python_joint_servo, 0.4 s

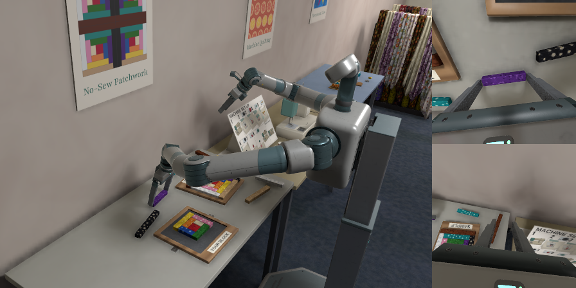R joints 77 43 -60 114 -123 97 60, 695 -238 313, 57 0 -82, -1 -100 0, 45. L joints 77 37 -96 79 -110 66 -128, 746 274 26, 24 2 -97, -8 100 0, 128. Torso joints 743. Base. Camera -167 1520 1106, 40 -79 -46, -87 -48 7
right.servo_j([1.341, 0.758, -1.051, 1.992, -2.148, 1.692, 1.045])
right.gripper.move(0.045)
left.servo_j([1.342, 0.639, -1.671, 1.377, -1.918, 1.147, -2.230])
left.gripper.move(0.128)
torso.move(0.743)
base.move(0.000, 0.000, 0.000)

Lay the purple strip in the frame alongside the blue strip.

left.servo_j([1.341, 0.640, -1.668, 1.375, -1.916, 1.143, -2.233])
left.gripper.move(0.119)
